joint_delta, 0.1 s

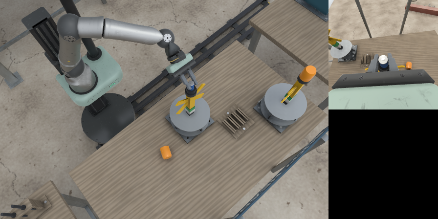R joints -20 18 30 96 115 -49 85, 566 329 1136, 78 -3 -63, -4 -100 0, 25. Torso joints 470. Base. Camera 958 -67 2178, -34 21 -92, 64 76 -7

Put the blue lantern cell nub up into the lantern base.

R497502498505493503510475
